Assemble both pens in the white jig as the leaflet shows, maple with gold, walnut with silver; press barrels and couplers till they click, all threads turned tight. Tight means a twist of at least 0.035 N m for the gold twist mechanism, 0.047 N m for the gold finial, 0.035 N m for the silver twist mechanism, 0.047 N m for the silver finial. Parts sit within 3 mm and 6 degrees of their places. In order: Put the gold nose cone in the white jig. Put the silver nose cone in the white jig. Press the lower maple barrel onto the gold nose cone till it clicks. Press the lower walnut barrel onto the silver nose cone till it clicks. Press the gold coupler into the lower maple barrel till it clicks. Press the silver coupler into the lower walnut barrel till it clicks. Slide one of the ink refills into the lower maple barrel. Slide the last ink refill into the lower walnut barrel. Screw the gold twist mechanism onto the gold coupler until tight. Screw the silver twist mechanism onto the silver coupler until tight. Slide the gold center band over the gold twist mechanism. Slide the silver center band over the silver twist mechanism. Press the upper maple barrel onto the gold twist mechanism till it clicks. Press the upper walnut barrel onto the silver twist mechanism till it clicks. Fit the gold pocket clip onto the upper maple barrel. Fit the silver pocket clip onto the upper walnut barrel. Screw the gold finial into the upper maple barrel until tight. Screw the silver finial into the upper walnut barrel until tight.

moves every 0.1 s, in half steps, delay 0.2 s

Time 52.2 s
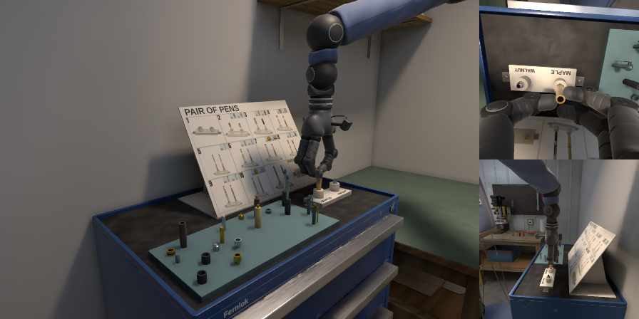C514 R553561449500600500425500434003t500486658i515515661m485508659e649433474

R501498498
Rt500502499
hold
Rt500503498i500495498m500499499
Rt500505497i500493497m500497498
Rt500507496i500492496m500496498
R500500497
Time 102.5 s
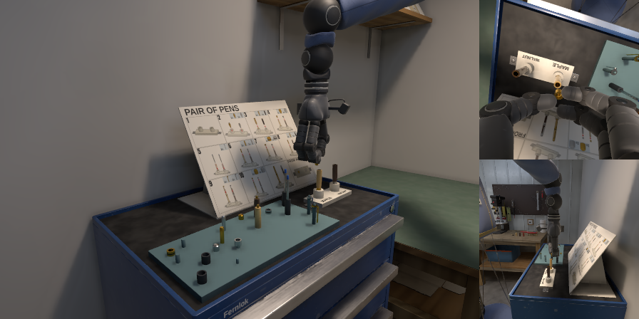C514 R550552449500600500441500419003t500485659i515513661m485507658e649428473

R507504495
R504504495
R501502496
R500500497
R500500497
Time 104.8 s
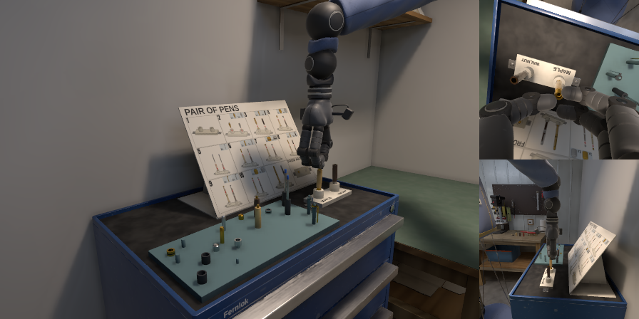C514 R552555449500600500441500419003t500485659i515513661m485507658e650430474

R500500497
hold
R501500496
hold
R500496497
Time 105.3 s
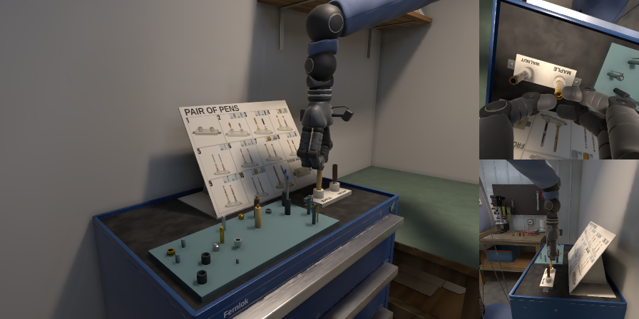C514 R552555449500600500441500419003t500485659i515513661m485507658e650430474

hold
R500498497
hold
hold
hold
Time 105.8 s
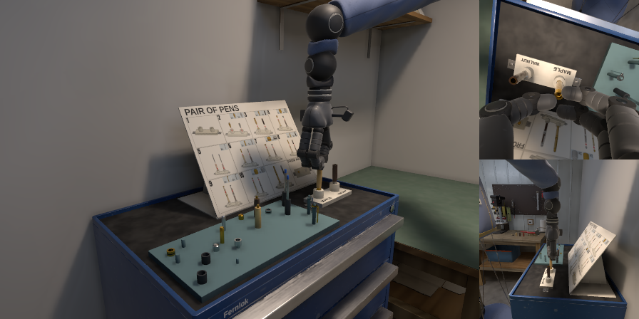C514 R552556449500600500441500419003t500485659i515513661m485507658e650430474

hold
R503498497t500509495i500490495m500496498
R504498498t500513491i500486492m500493496
R503500500t500514491m500493496
R501504498t500515491i500484492m500494497
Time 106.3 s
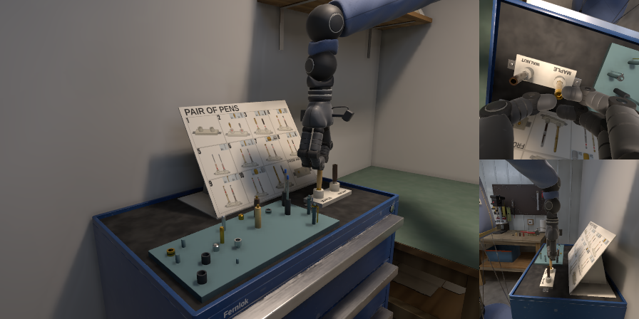C514 R552555449500600500441500419001t500485659i515513661m485504657e650430474

R500508497m500497499
R500512497t500514492
R503512497
R503510497
hold
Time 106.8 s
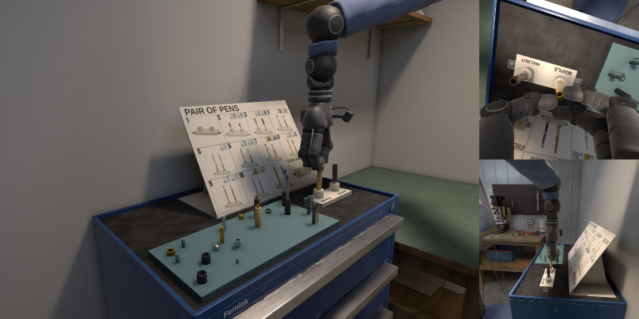C514 R552556449500600500441500419000t500486658i515514661m485500655e650431474

hold
R500504494t500509495i500487494
R498500493t500503499i500496499m500499500
R500498494502500501500t500499500i500501500m500501500
R501496496
R501482496t500498500i500502500m500502500
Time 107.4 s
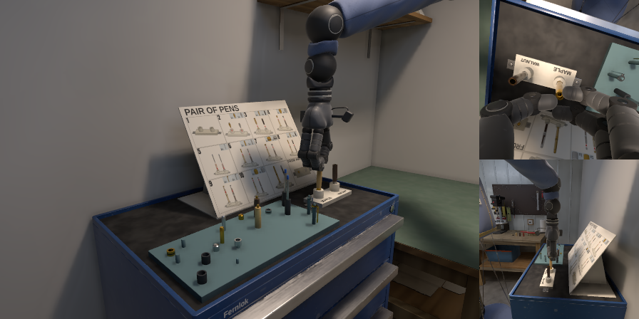C514 R552556449500600500441500419000t500486659i515514661m485500655e650431474

R498466493t500497500i500503500m500504500
R490452484500496500500t500491500i500508500m500514502
R478450470500492500500t500493500m500517504e478472492
R458462448500486500500i500505499m500515504e450470491
R441480428501482498500i500501499m500509503e424476493
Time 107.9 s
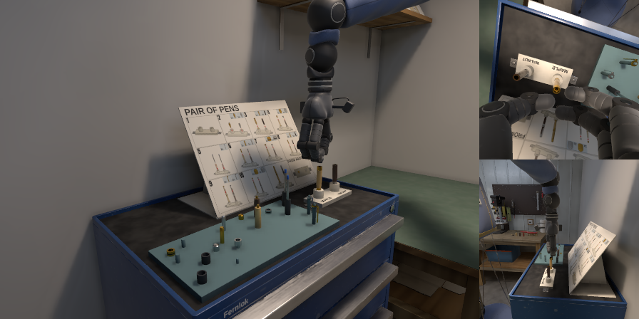C514 R551549447499600500442500418011t500480659i515519661m485508656e650428473

R433496418501478498500m500505502e407486491
R433506416500476500500e403494487
R436510415499474502500e408496484
R434510414499472502500
R434512414500472500500
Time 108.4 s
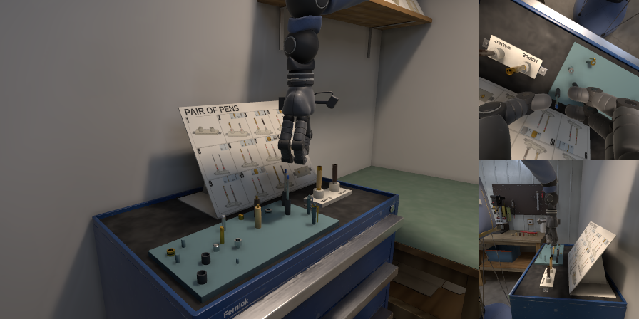C514 R534546427500600501459501409022t500477659i515522660m485521660e628421470

R433514416500472500500m500501500e400508475
R431514414499472502500e401506468
R434512414499472502500e408506466
R436514415499474502500e411510463
R437520417499476502500e411516460
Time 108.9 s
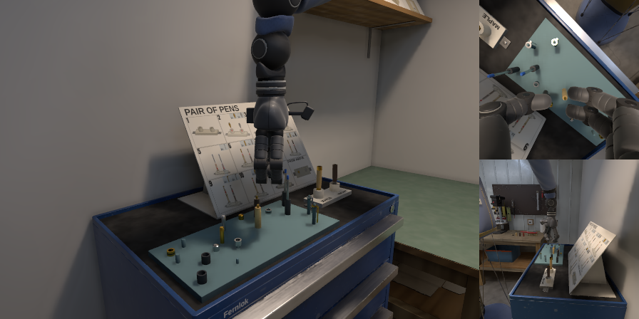C514 R513551401500600501488501401022t500477659i515522660m485522660e593421459

R441530425499480502500e415524461
R447540433499484502500e425532467
R464548453500490503500e444538476
R479548472
R493540486
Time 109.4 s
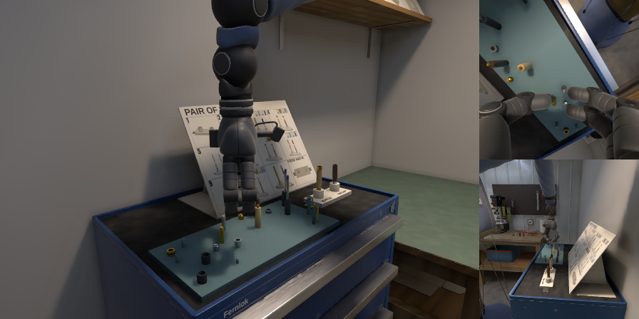C514 R498561383500600500506500400023t500477659i515522660m485522660e570426448

R500530494500500500500
R503516497
R500504497
hold
hold
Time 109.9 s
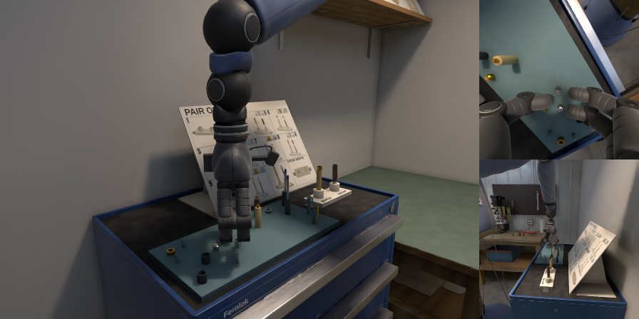C514 R497569381500600500506500400023t500477659i515522660m485522660e566432448

R501510498
R500522500
R498524499
R500518497
R501510496
hold
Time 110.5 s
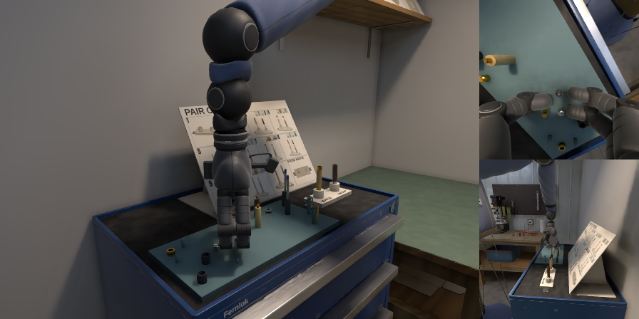C514 R497573382500600500506500400023t500477659i515522660m485522660e565436448

hold
Rt500504500i500496500m500496500
Rt500505500i500495500m500495500
Rt500505500i500495500
Rt500504500i500495500m500495500
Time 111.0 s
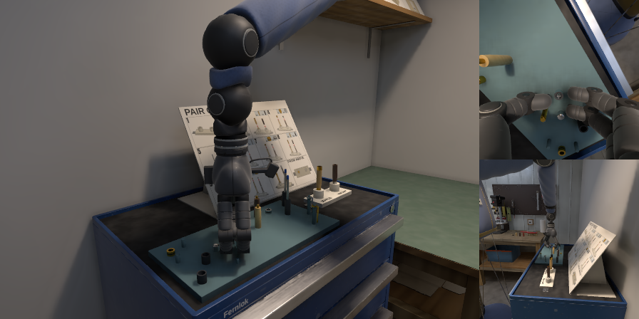C514 R497574381500600500506500400019t500479659i515520660m485520660e565436448

Rt500503500i500495500m500495500
Rt500503500i500495500m500495500
Rt500503500i500495500m500495500
Rt500499500i500499500m500495500
Rm500495500
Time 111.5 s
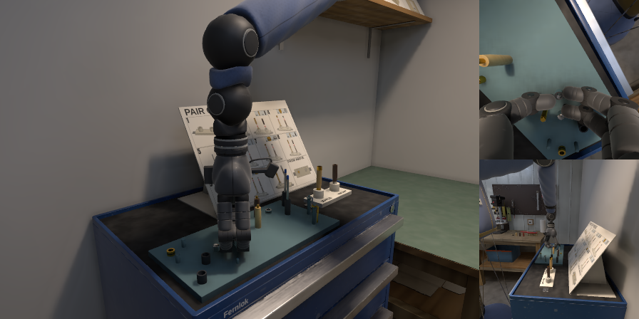C514 R497574382500600500506500400007t500484659i515513660m485513660e565436448

Rt500501499i500498499m500500499
Rt500503498i500497498m500500499
Rt500505498i500496498m500499499
Rt500505498i500495498m500498499
hold
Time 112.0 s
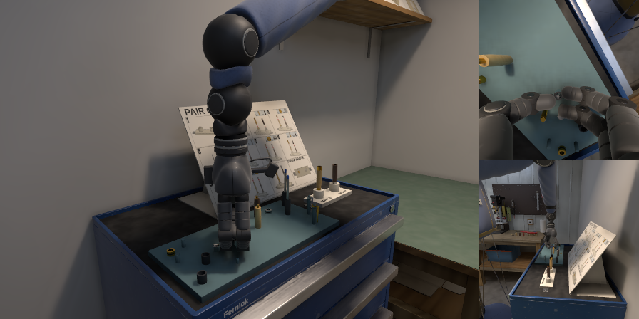C514 R497574382500600500506500400005t500484658i515513660m485510659e565436448

Rt500505497
Ri500494497m500499499
hold
R500496497
R500482497e506488502
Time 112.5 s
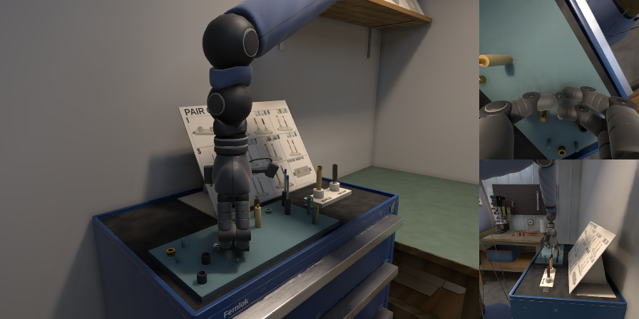C514 R497574382500600500506500400003t500485658i515513661m485508658e565436448

R501464498e510474501
R503444500500504500500e519468506
R507434504500506500500e524462505
R521428521500508500500
R540432542500510500500
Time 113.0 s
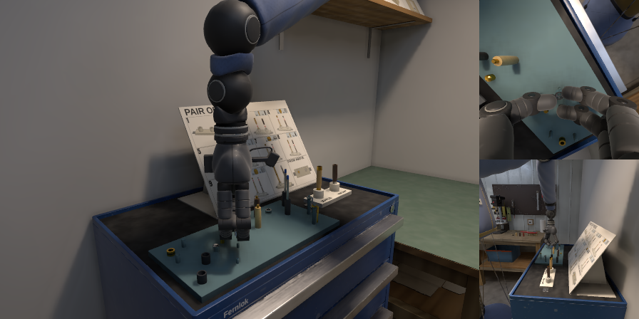C514 R497565382500600500504500400003t500485658i515513661m485507658e569428448

R554446563500512500500
R564460573498516499500e594480544
R568472574500516497500e595486543
R567476576501516498500e599490541
R568480574501518498500
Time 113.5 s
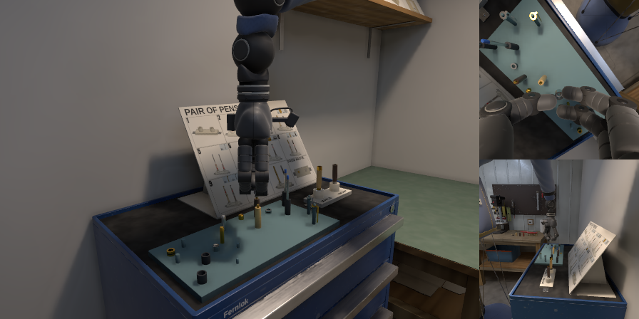C514 R509552396499600500494500400003t500485658i515513661m485507658e588421457

R568476577501518498500
R571478577501518498500e606502531
R568480577501518498500e603502525
R568478577501518498500e604504521
R569478576500518497500e602508517
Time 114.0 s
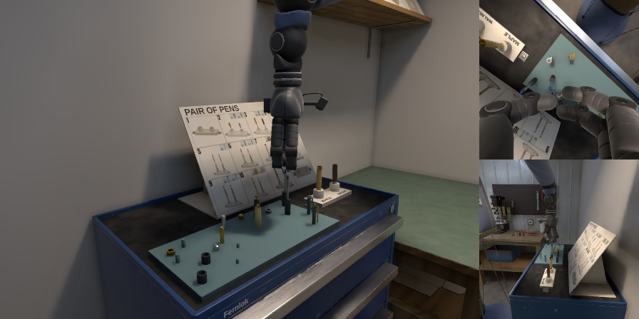C514 R530545421499600500475500403003t500485658i515513661m485507658e623420468

R569478576501518498500e603510512
R568480577501516498500e603510509
R570480579501514498500e598514506
R568484577501514498500e595518503
R565496572501512498500t500505498i500493496e584524501
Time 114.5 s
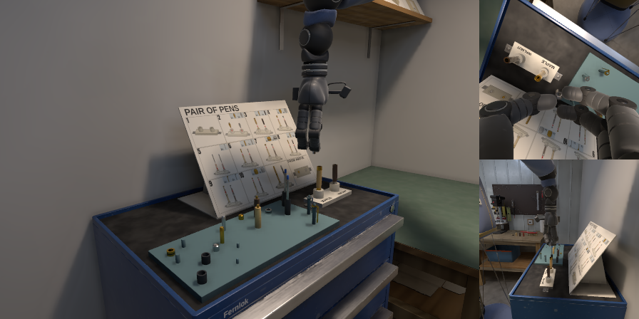C514 R549540443499600499460499408003t500485658i515513661m485507658e652422471

R559508567501508498500e571528500
R543526548501504498500
R526540528
R512540510
R503530500
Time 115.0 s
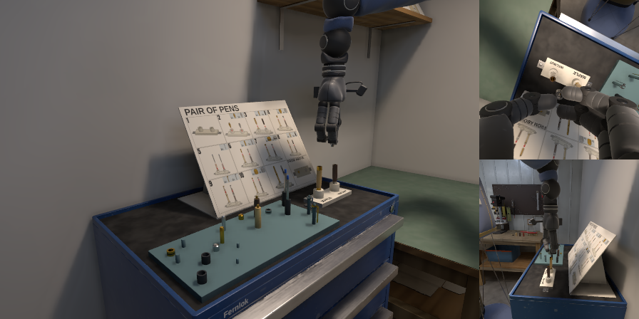C514 R564543461499600499453499412003t500485659i515513661m485507658e669429472

R500514497
hold
R501496496
hold
hold
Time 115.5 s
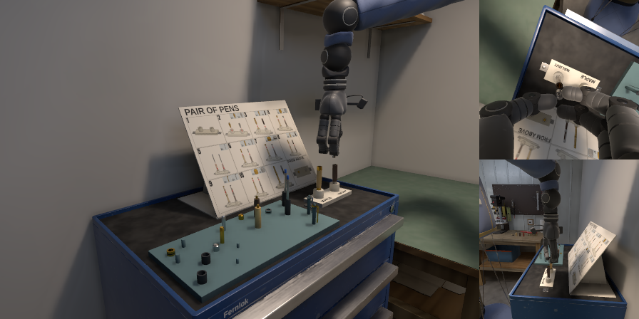C514 R565549462500600500453500412003t500485659i515513661m485507658e668431472

R500502497
R501506496
R502508494
R504508495
R504508495
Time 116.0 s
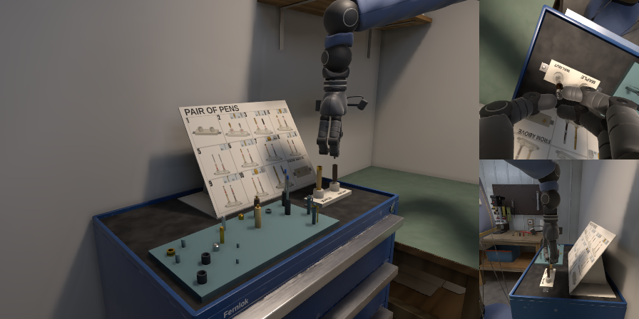C514 R565550462500600500453500412003t500485659i515513661m485507658e668432473

R504506495
R503506497
R500506497
R500504497
hold
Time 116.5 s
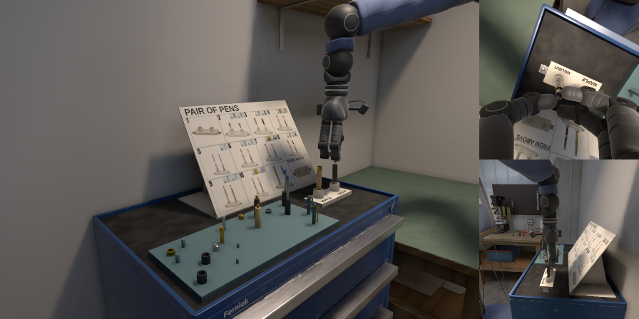C514 R566553462500600500453500412003t500485659i515513661m485507658e668434473

R501498496
R501498496e498496499
Re498498499
R500498497
R500500497
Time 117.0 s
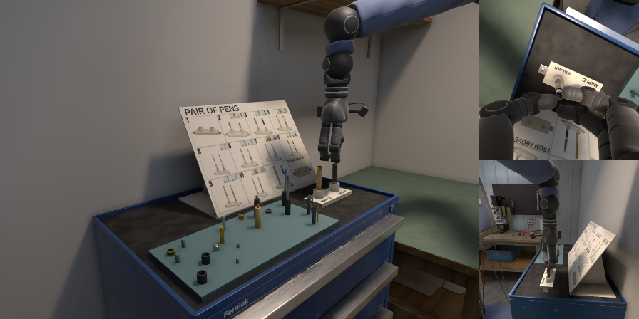C514 R566554462500600500453500412003t500485659i515513661m485507658e668433473

R500500497
hold
R501500496
R501500496
R500500497
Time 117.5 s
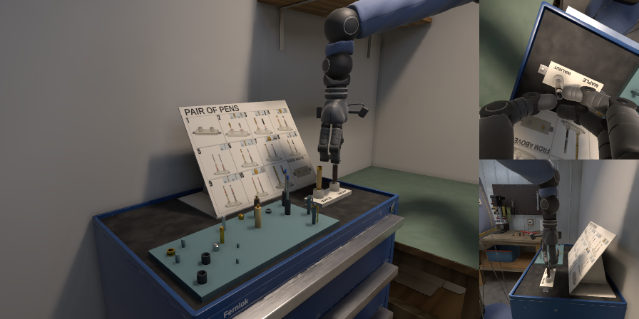C514 R566555462500600500453500412003t500485659i515513661m485507658e668433473

R501502498
R503502497
R500496497
R498498496
hold
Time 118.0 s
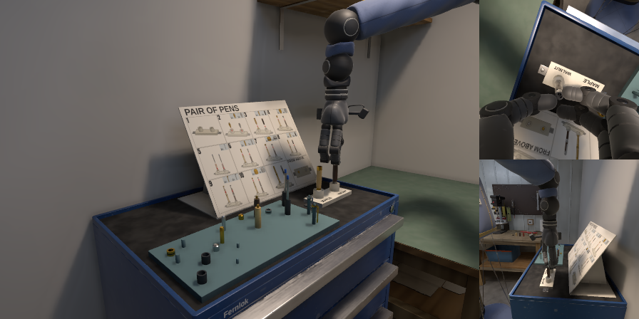C514 R566556462500600500453500412003t500485659i515513661m485507658e668434473

R501498496
hold
hold
Ri500491495m500499500
R504498498t500509495i500488493m500495498
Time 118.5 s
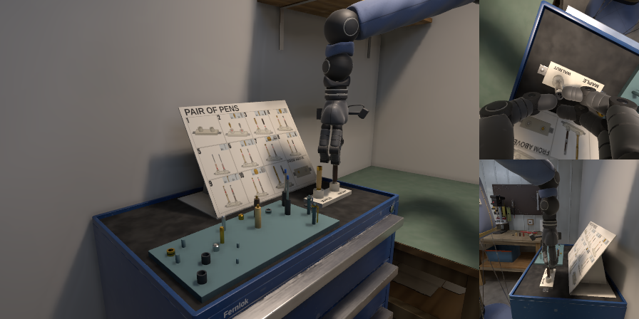C514 R566556462500600500453500412003t500485659i515513661m485507658e668434473

R506500500t500513492i500485491m500492496
R506502500
R501504498t500513493i500483491
R500508497t500513493
R500510497m500498500
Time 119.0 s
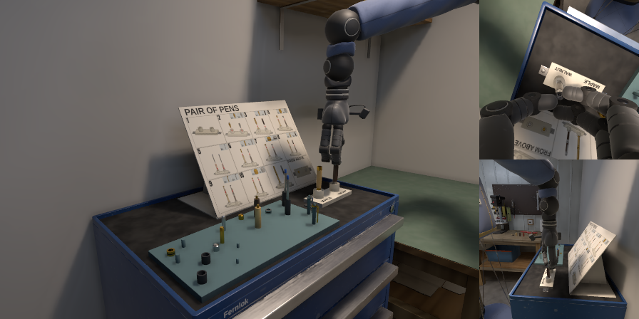C514 R567556462500600500453500412000t500486658i515514661m485501655e669434473

hold
hold
R500502494t500510494i500486492m500499499
R498496493t500504498i500494498
R500496494t500499500i500501500m500501500
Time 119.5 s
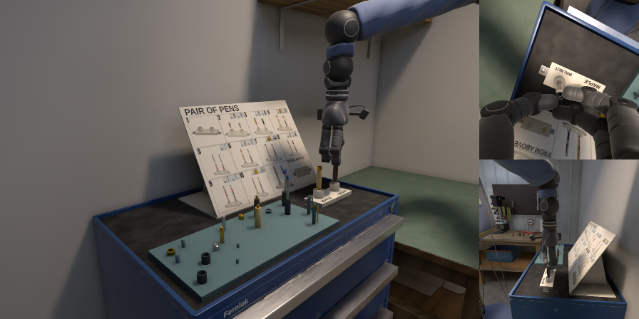C514 R567556462500600500453500412000t500486659i515514661m485500655e668434473

R500494494
R500484494t500498500i500502500m500502500
R500472494500502500500t500497500i500503500m500504500
R498462496500512500500t500492500i500508500m500514502
R498458496501520498500t500490500i500509499m500517503
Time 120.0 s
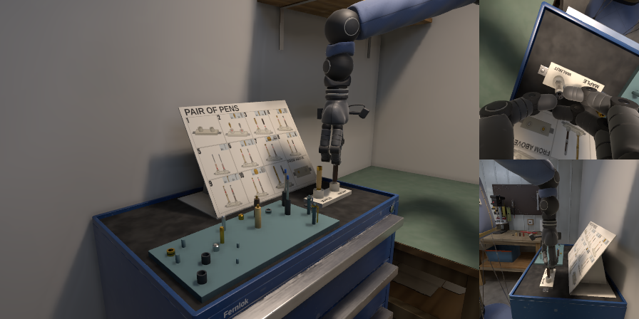C514 R567554462500600500453499412001t500485659i515515661m485501655e669433473

R497462495501524498500i500506499m500517504e500488497
R494468492500528500500t500496500m500512503e503486497
R492468491500530500500
R494470489500528500500
R492482488500520500500
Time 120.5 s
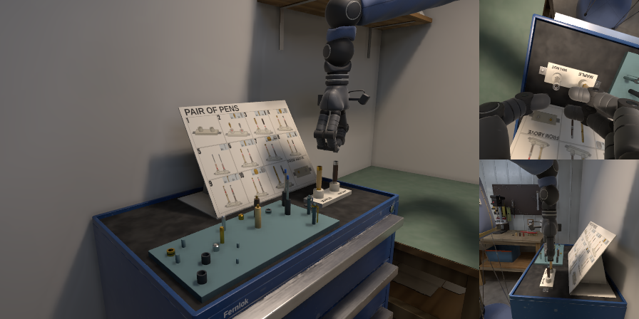C514 R566544461500600500435500424025t500475659i515523660m485521659e669429472

R494492489500512500500
hold
hold
R500498497
hold
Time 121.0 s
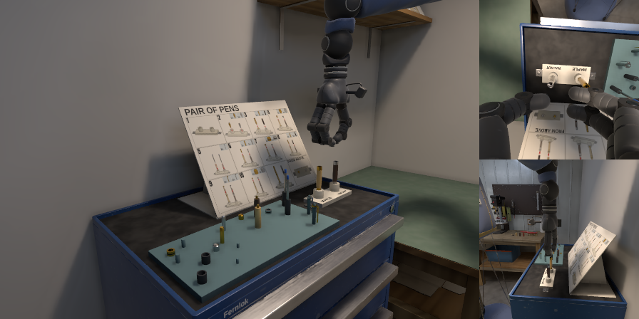C514 R564542459500600500425500434026t500475659i515523660m485523660e668429472

Rm500501501
Rt500493507i500508507m500508507
Rt500475517i500528518m500529518
Rt500449520i500552519m500552519
Rt500444512i500557511m500558511
Rt500462503i500541501
Rt500480496
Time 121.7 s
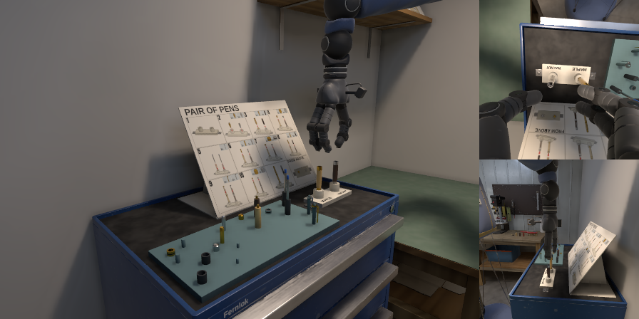C514 R564542459500600500425500433098t500440679i515560680m485560680e668429472

Rt500492497i500507498m500506498
hold
Rt500503500i500497500m500497500
R498496493t500514500i500488500m500489500
R494496489t500513500m500489500
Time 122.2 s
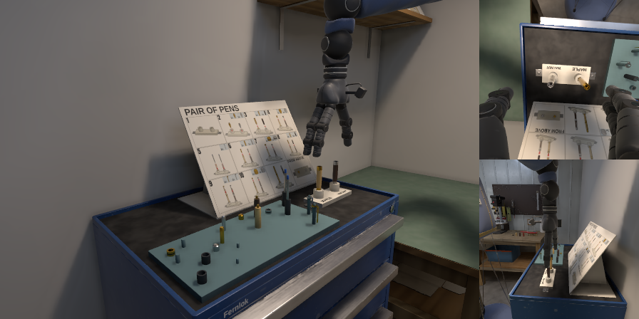C514 R564542459500600500425500433153t500409676i515590678m485590678e668429472

R489498485t500510499i500490499m500490499
R487498484499500502500t500506499i500490499m500490499
R486496483t500505500i500489500m500489500
R486496480500500503500t500505500i500488500m500489500
R483496477499500504500t500506500i500488500m500488500
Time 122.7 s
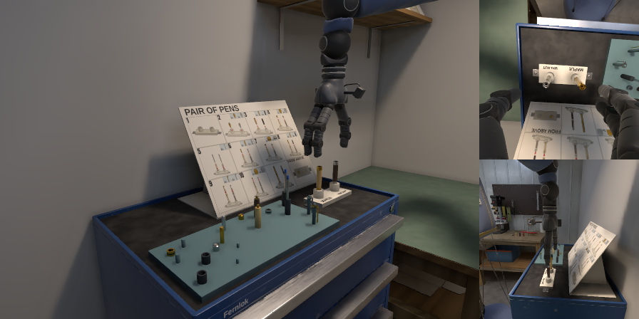C514 R561542457499600499425499434126t500425676i515573678m485573678e665428472

R481496476499500504500t500507500i500488500m500489500e494500500
R480496475499500504500t500508500i500488500m500488500e492498501
R477496472498500506500t500508500i500488500m500488500e492502501
R474496469498500506500t500508500i500488500m500488500
R474498469496500507500t500509500i500488500m500488500
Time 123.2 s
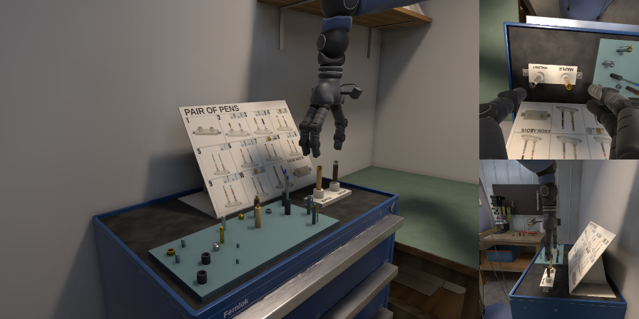C514 R556541451496600499425496434099t500435677i515555678m485556678e662427472

R472498468496500507500t500509500i500488500m500488500
R472496465496500507500t500509500i500488500m500488500
R470496464496500507500t500509500i500488500m500488500
R469498465496500510500t500512500i500488500m500488500e492506501
R469496465496500510500t500512500i500488500m500488500
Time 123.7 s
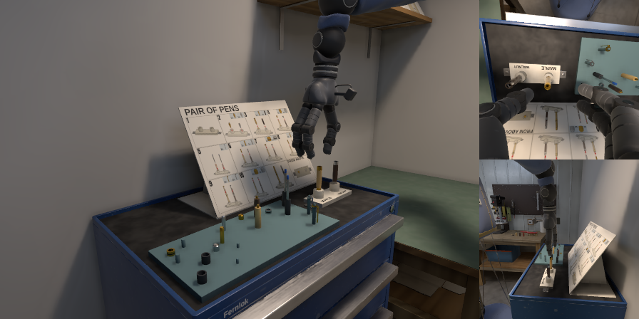C514 R548541442490599496426489434069t500448677i515538678m485539678e658428473

R472496465496500507500t500512500i500488500m500488500
R472498465496500507500t500512500i500489500m500488500
R471498467496500507500t500512500i500495500m500494500
R474498469496500507500t500512500i500496500m500495500
R474498469498500506500t500512500e492504503
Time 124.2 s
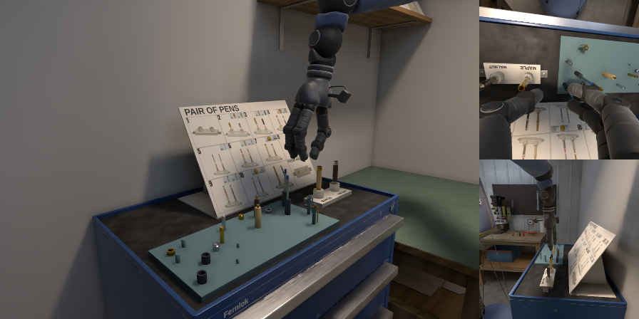C514 R539541434483598493427482434034t500465677i515521678m485522678e653429473

R477498472498500506500t500502499i500496499m500496499e484504500
R478498473499500504500t500508497i500492497m500492497e486504501
R481500476499500504500t500502500i500499500m500499500e490506502
R483502477t500509498i500495499m500495499
R484502478t500513496i500493497m500493497
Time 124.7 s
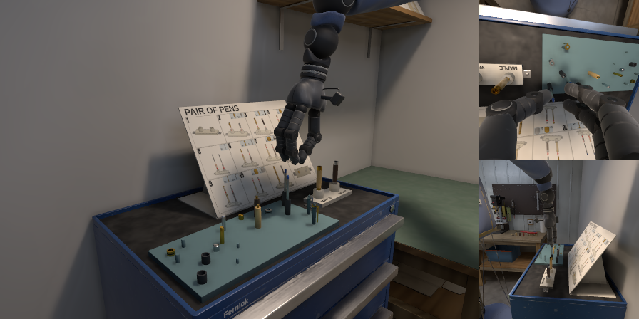C514 R533542427479597491427478435019t500476676i515517677m485517677e648429473

R486500483500500503500t500499500i500502500m500502500
R489502485t500496503i500506502m500506502
R490504487t500493504m500508503
R494504489
R497504492
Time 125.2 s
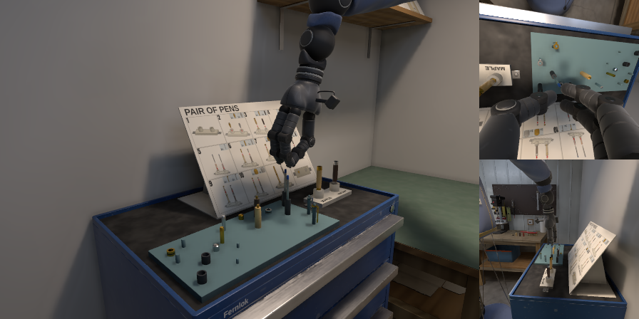C514 R528543422477597491428476435013t500481676i515516677m485516677e643429473

hold
hold
hold
R500506497
R498516499
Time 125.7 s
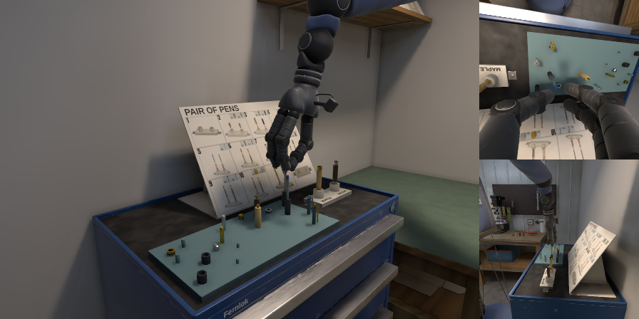C514 R528544421477597490428476435016t500480677i515518678m485518678e642430474

R498522499
R498522499
R501518498e502510501
R501514498
hold
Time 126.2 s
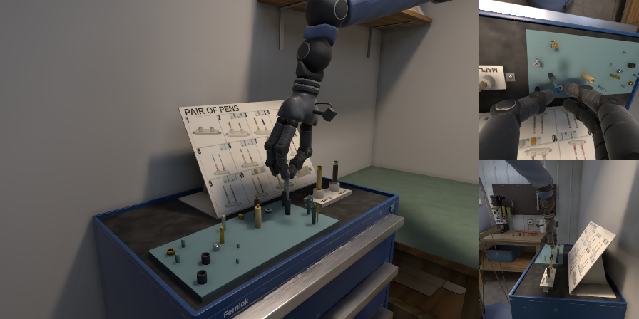C514 R527550422477597490428476435016t500480677i515518678m485518678e640433474

hold
Rt500505500i500495500m500496500
Rt500506500m500495500
Rt500506500i500494500m500495500
Rt500506500i500494500m500494500
